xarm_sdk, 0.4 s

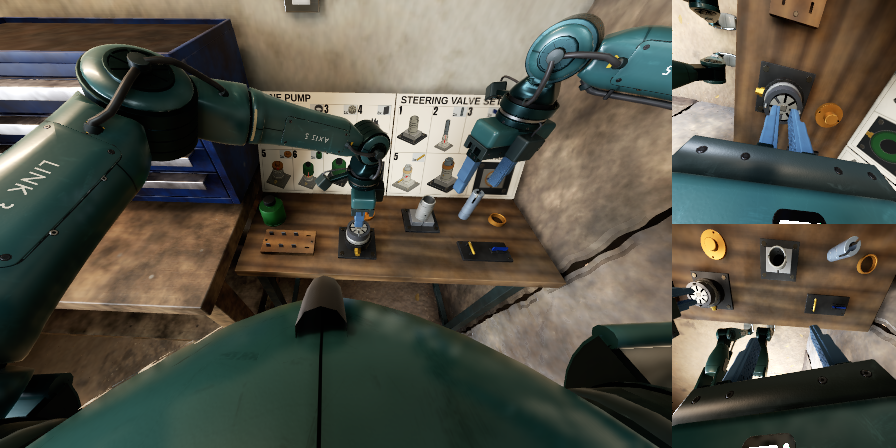R 430 -295 244, -1 1 -100, 21 -98 -1, 70. L 465 -77 105, 0 0 -100, 100 -9 0, 14. Base. Head -3 51. Camera 105 -4 530, 63 -3 -77, -5 -100 0
right.set_servo_cartesian([429.6, -294.9, 243.8, -179.2, 0.3, 12.2])
right.set_gripper_position(540)
left.set_servo_cartesian([464.7, -77.2, 104.8, 179.9, 0.0, 85.0])
left.set_gripper_position(105)
base.move(0.0, 0.0, 0.0)
head.move(-2.6, 50.8)

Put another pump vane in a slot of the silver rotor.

right.set_servo_cartesian([429.6, -294.3, 243.9, -179.3, 0.3, 12.2])
left.set_servo_cartesian([479.5, 21.8, 88.7, 180.2, 0.0, 84.9])
